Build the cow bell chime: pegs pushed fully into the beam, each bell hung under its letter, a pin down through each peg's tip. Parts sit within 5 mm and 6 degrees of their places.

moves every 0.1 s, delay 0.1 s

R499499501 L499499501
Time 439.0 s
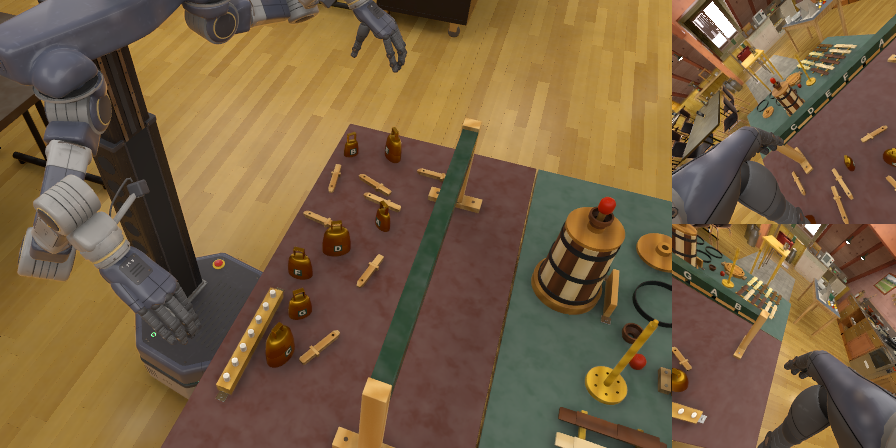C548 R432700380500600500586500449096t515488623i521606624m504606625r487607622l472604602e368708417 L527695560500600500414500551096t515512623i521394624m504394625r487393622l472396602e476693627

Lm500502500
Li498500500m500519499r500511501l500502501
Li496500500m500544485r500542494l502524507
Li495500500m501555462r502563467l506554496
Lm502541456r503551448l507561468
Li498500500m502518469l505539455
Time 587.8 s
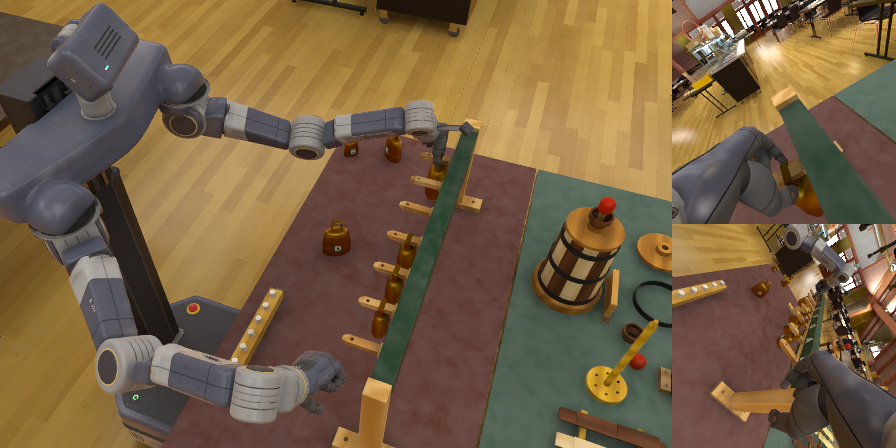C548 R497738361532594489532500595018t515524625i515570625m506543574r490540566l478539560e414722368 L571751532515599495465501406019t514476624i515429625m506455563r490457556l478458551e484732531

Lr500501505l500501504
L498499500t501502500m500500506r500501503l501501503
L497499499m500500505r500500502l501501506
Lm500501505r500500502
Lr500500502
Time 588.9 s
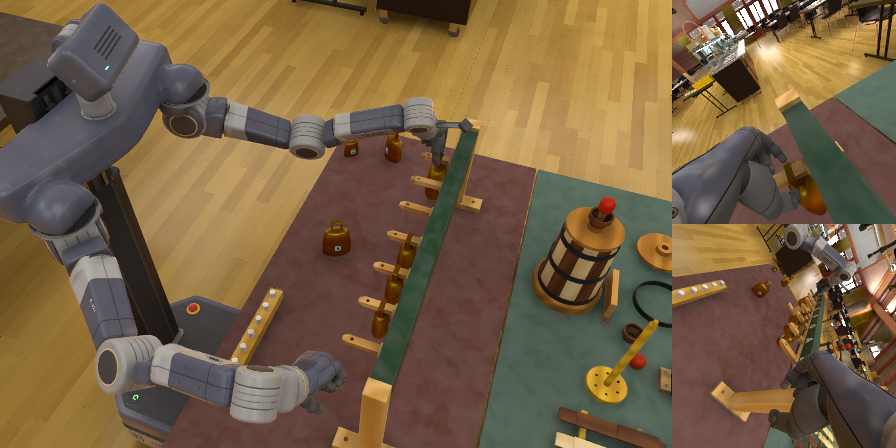C548 R497738361532594489532500595018t515524625i515570625m506543574r490540566l478539560e414722368 L570747533515599495466501406025t515481624i515426625m506457574r490459565l479461559e485732531

L484483517499494497500e499502513
L482488532498489495500
L484494543498486494500
L488502549498485494500
L492508551499485493500
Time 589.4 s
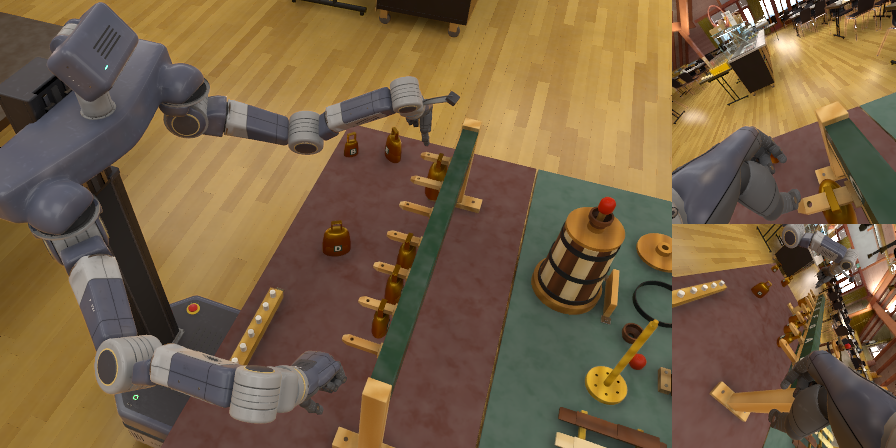C548 R497737361532594489532500595018t515524625i515570625m506543574r490540566l478539560e414722368 L562742550525597497485501401025t515481624i515426625m506457574r490459565l479461559e482737541

L492511551499484493500
L491513550500484493500
L489515549501484493500
L487517548501484493500
L486518547501484493500e487514517
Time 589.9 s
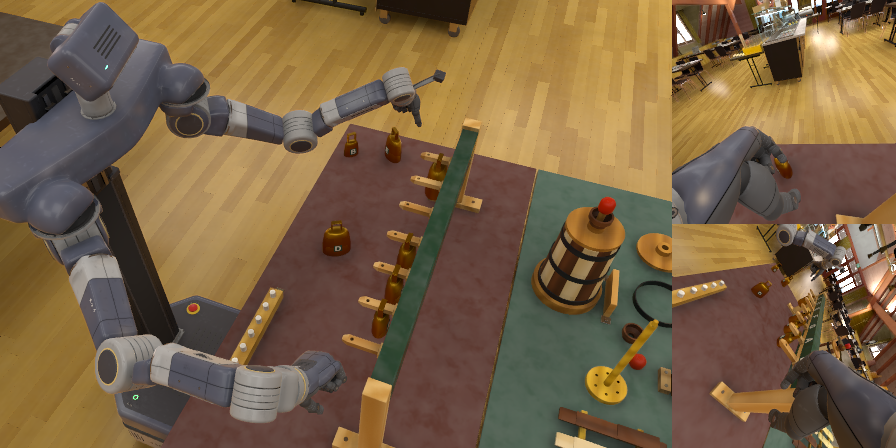C548 R497738361532594489532500595018t515524625i515570625m506543574r490540566l478539560e414722368 L558750578537593506515500401025t515481624i515426625m506457574r490459565l479461559e476744551

L485520546502485493500
L484523544502487494500
L484526540501491495500
L485529536501495497500
L488528526
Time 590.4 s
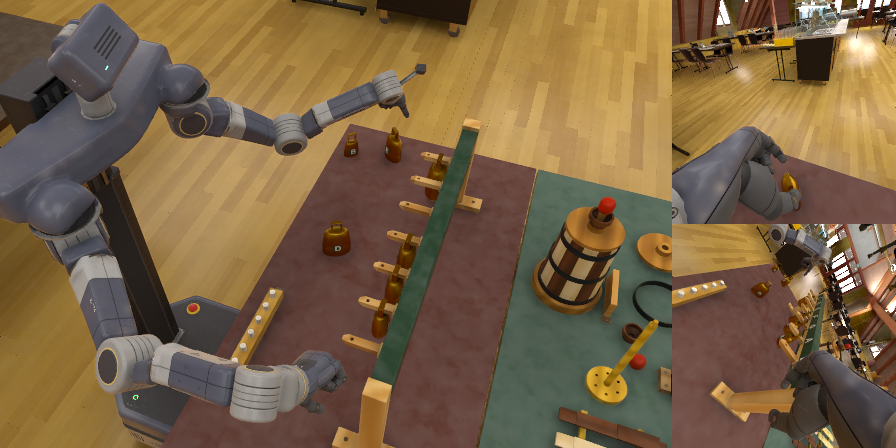C548 R497737361532594489532500595018t515524625i515570625m506543574r490540566l478539560e414722368 L551763601544588516535500406025t515481624i515426625m506457574r490459565l479461559e468754558

L493523514
L497514505
hold
hold
L499499499
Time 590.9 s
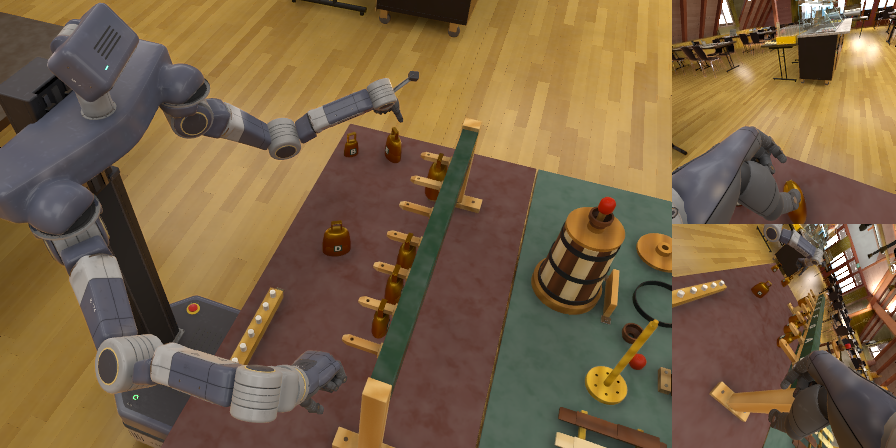C548 R497738361532594489532500595018t515524625i515570625m506543574r490540566l478539560e414722368 L549770605544588517535500406025t515481624i515426625m506457574r490459565l479461559e465757558

hold
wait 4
L499505500
L499513500
L499523500
L499528500
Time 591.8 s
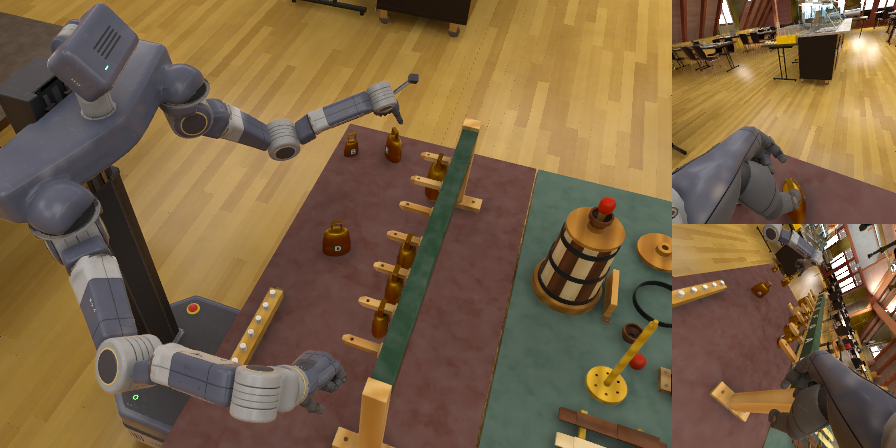C548 R497737361532594489532500595018t515524625i515570625m506543574r490540566l478539560e414722368 L549774605544588517535500406025t515481624i515426625m506457574r490459565l479461559e463759558

L499527500
L499522500t500496500i500504500
L499515500i500505500
L498509500t500496500i500505500
L499504500t500496500i500505500
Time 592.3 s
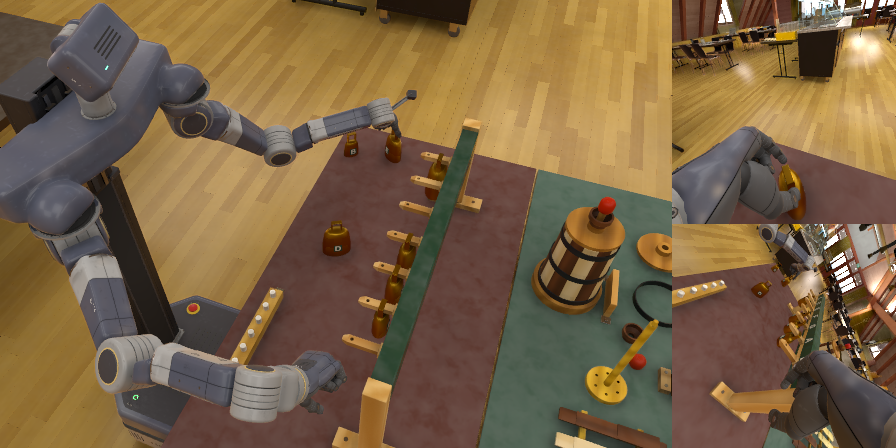C548 R497737361532594489532500595018t515524625i515570625m506543574r490540566l478539560e414722368 L549787605544588517535500406020t515478624i515429625m506457574r490459565l479461559e461762556

L499501500i500505500
L499500500t500497500i500505500
Lt500496500i500499500
Lt499500500i500502499
Lt500495499i501508498m500500499l500499499
Lt501490498i502514497m500500497r500500497l500500498
Lt501486496i502515496l501500497
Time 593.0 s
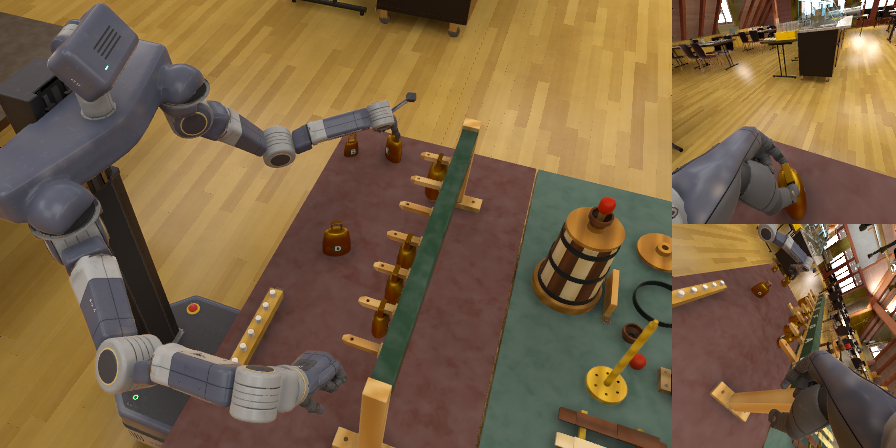C548 R497738361532594489532500595018t515524625i515570625m506543574r490540566l478539560e414722368 L549788605544588517535500406015t515475624i515434625m506457574r490459565l479461559e461762556

L499498500m500500497l501500497
L499492500t501485496i502514496m500500497r500500497e502496504
L499485498m500500497l500500498
L497478489500504499500m500500497r499500497l500500498
L496476476499509500500
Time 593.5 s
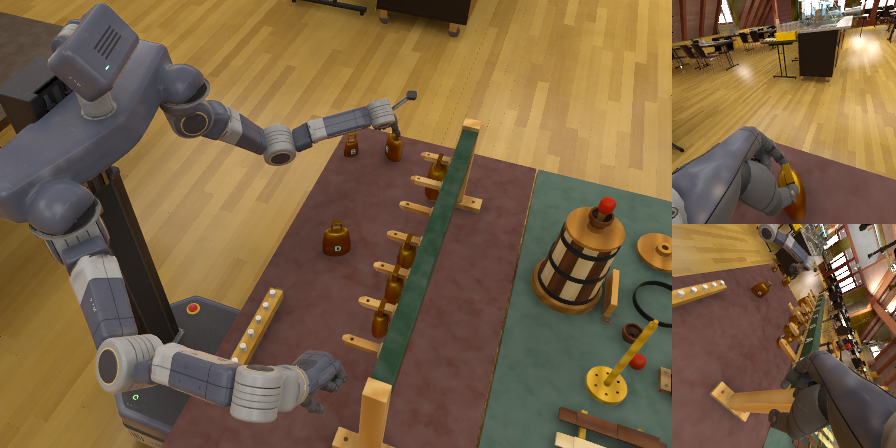C548 R497737361532594489532500595018t515524625i515570625m506543574r490540566l478539560e414722368 L549784604544588516535500406013t515474624i516435625m507457568r491459561l479461555e461762557

L495478463500514500500m500500497r500499497l500499498
L495480453500518500500
L494483449500519500500m500500497r500499498l500499498
L494484448500519500500e491510493
L494486448500519500500t502486497m500499498r499499498l500499499
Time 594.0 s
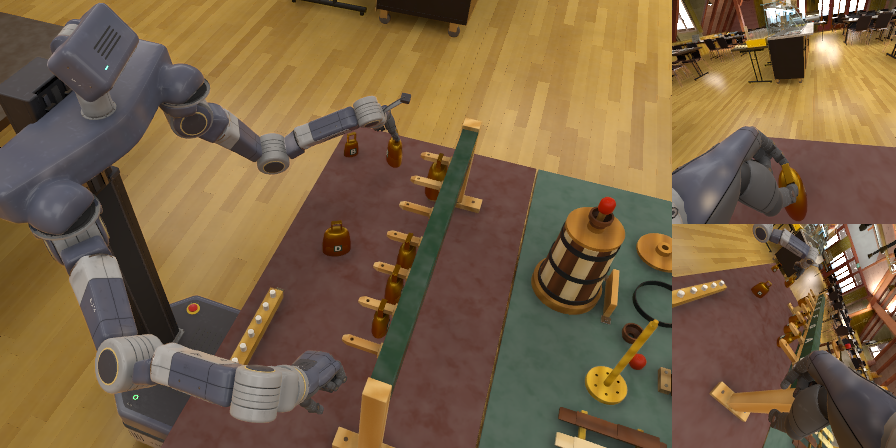C548 R497738361532594489532500595018t515524625i515570625m506543574r490540566l478539560e414722368 L547774584547588505509500400013t515474624i516435625m507457565r490459558l479460552e456767553

L494486449499518500500
L493487449499518500500
L494486449500518500500
L493486449500515500500e504499493
L493485448500511500500e508496492
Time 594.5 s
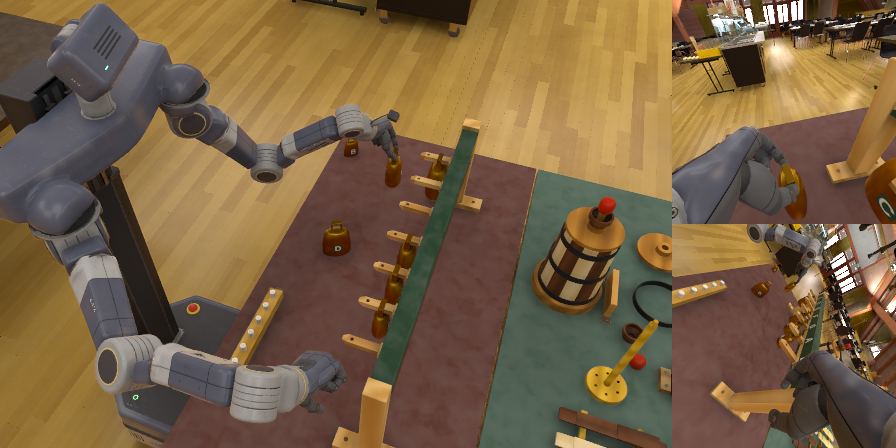C548 R497738361532594489532500595018t515524625i515570625m506543574r490540566l478539560e414722368 L544766552545588487472500404014t515474624i516435625m507456563r490458556l478459551e454771548

L493485448499506500500e513494487
L493485449499503500500e517492483
L493485449e519490481
L493484448500500500500e520487478
L492484449e520485475
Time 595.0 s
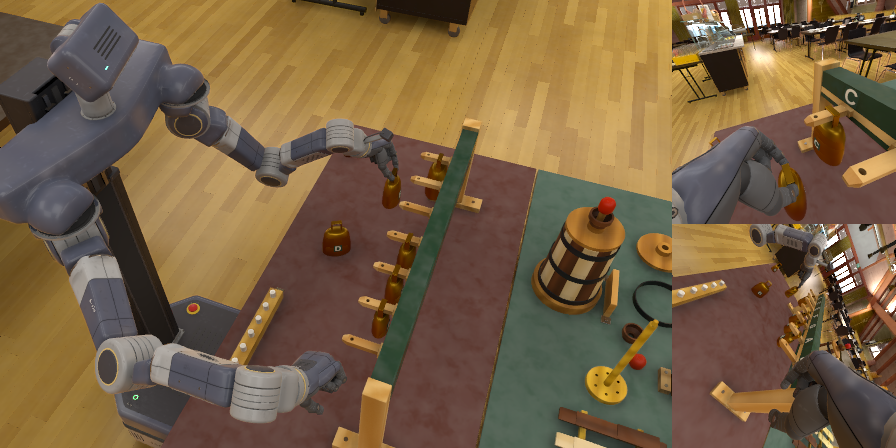C548 R497738361532594489532500595018t515524625i515570625m506543574r490540566l478539560e414722368 L540759523544588483464500407014t515474624i516435625m507456563r490458556l478459551e462767539

L492484449t503485496m500499500r500499500l500499499e519484473
L492483451e512489459
L493484455e501495444
L494489465e495498451
L495493477e495497468
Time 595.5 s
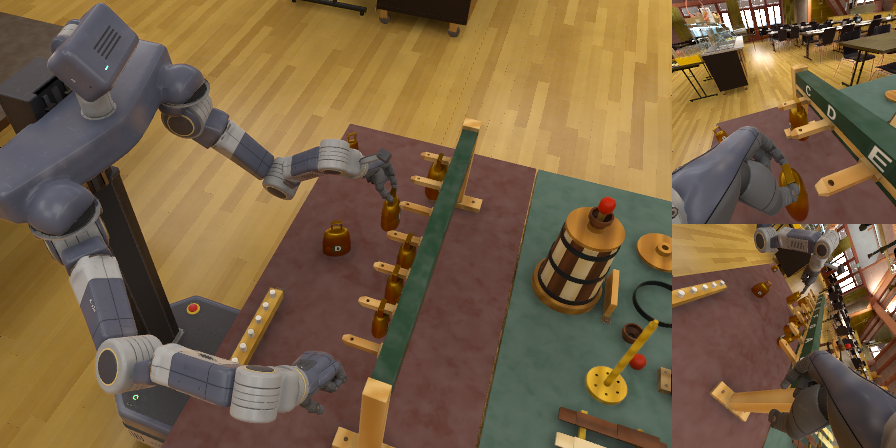C548 R497738361532594489532500595018t515524625i515570625m506543574r490540566l478539560e414722368 L537751497544588483465500406014t516474624i516435625m507455563r490457556l478458551e466762517

L497496490e498498485
L499498498
hold
hold
hold
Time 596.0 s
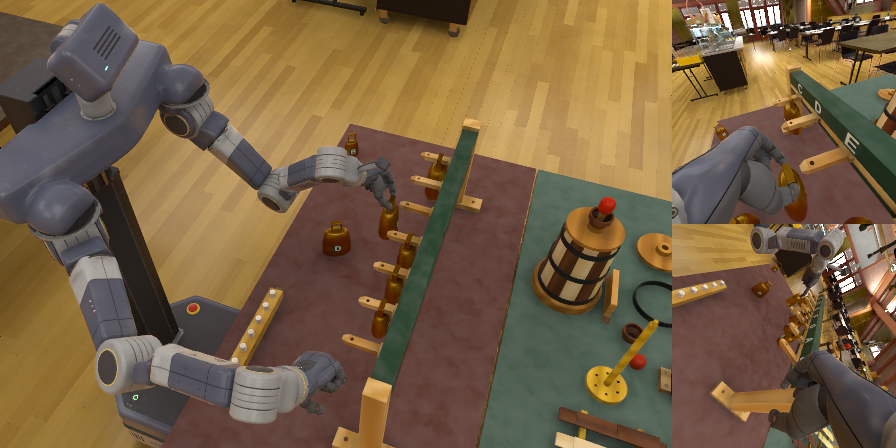C548 R497738361532594489532500595018t515524625i515570625m506543574r490540566l478539560e414722368 L536749492544588483465500406014t516474624i516435625m507455563r490457556l478458550e466762513

hold
L499499502
L499499503
hold
hold
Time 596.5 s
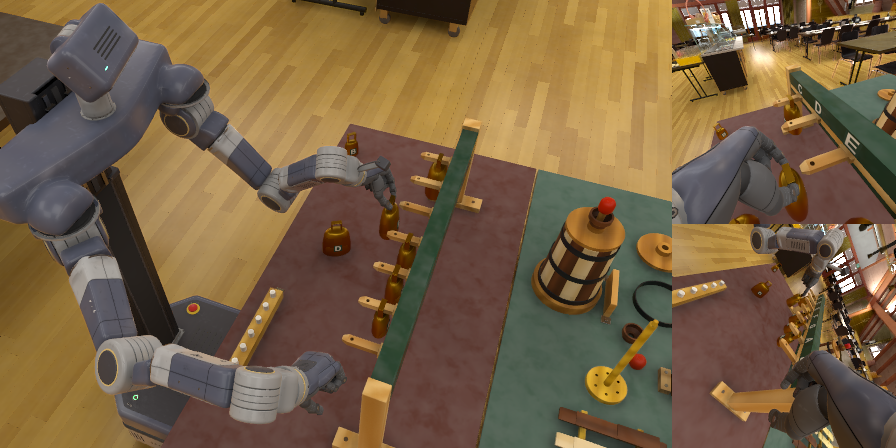C548 R497738360532594489532500595018t515524625i515570625m506543574r490540566l478539560e414722368 L536750493544588483465500406014t516474624i516435625m507455563r490457556l478458550e466762513

hold
L506498499501501499500
L512498498502503499500
L516499496
L517499494
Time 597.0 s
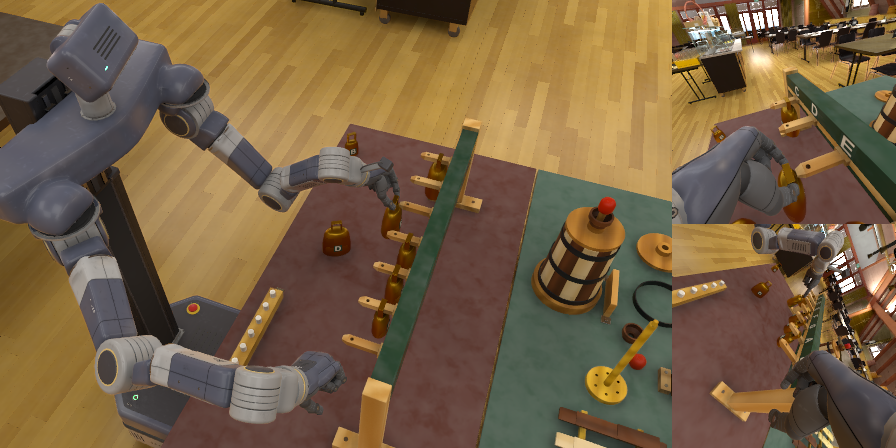C548 R497738360532594489532500595018t515524625i515570625m506543574r490540566l478539560e414722368 L540749492544588484462502407014t516474624i516435625m507455563r490457556l478458550e467760513

L518499493t500486496
L518500494
L518500494
L517500495
L512502497
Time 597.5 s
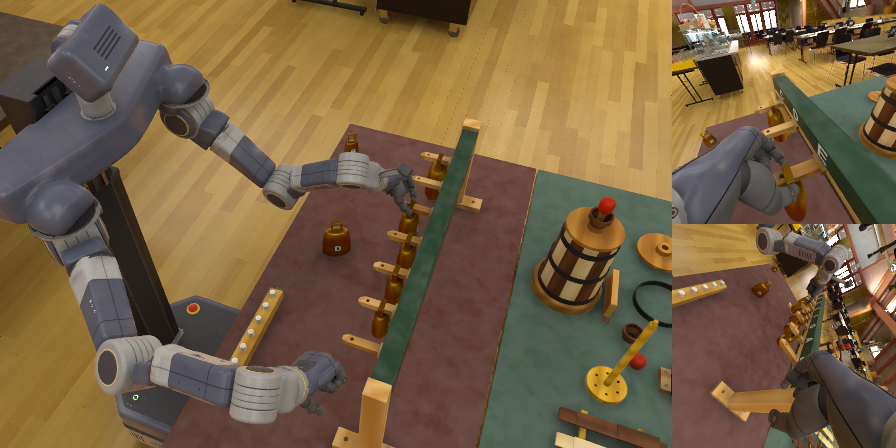C548 R497738360532594489532500595018t515524625i515570625m506543574r490540566l478539560e414722368 L549750488544588484462502407014t515474624i516435625m507455563r490457556l478458550e470755510

L506503498
L501502499
hold
hold
hold
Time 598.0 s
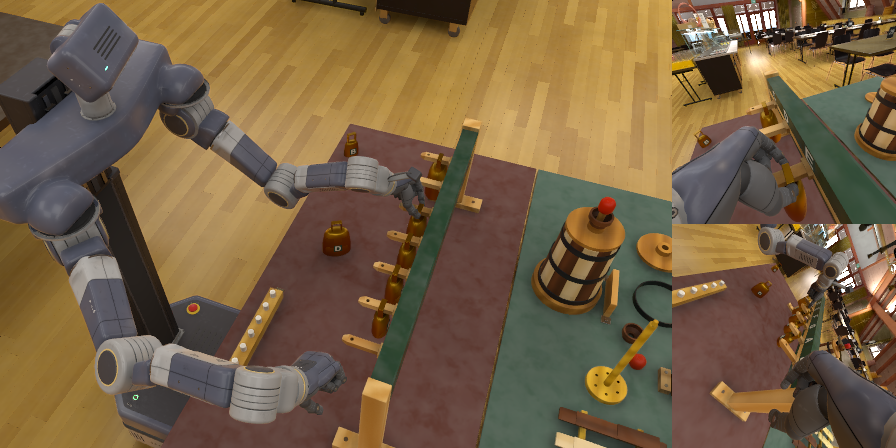C548 R497738360532594489532500595018t515524625i515570625m506543574r490540566l478539560e414722368 L553751487544588484462502407014t515474624i516435625m507455563r490457556l478458550e471754509

Lt501493498i501507498
Lt500501500i500501500
L499499501t500501500i500498500
Lt500502500i500497500
Lt500503500i500496500
Lt500507500i500493500m500501503r500501502l500501501
Lt500505500m500501506r500500504l501503503
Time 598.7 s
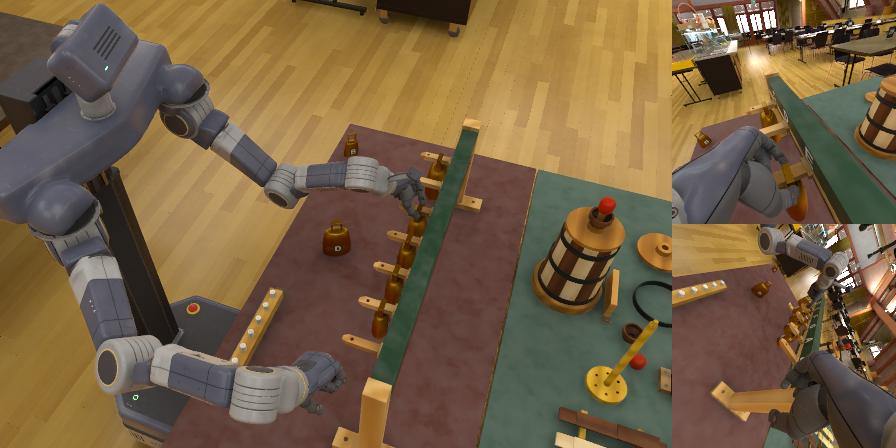C548 R497738360532594489532500595018t515524625i515570625m506543574r490540566l478539560e414722368 L553751487544588484462502407021t515478624i515430626m507455564r490457556l478458551e471754509

Li500496500r500501504l500502504
L499498502m500500506r500503504l501501506
L498492502m500500505r500502504
L495485503m499501505r500502504l501500504
L489481505500503501500r500500502l501501502
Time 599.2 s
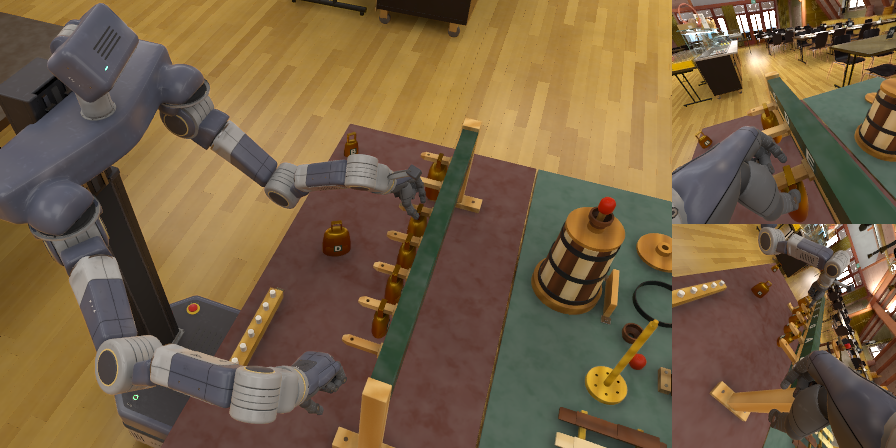C548 R497738360532594489532500595018t515524625i515570625m506543574r490540566l478539560e414722368 L552748487544588484462502407026t515481624i515426626m506456573r490460563l479460558e472753509

L483481508501507502500r500500502l500500501
L477485513502512504500l500500501
L472492518502516505500r500500502
L472505520503517505500
L476517521503517505500e487522524
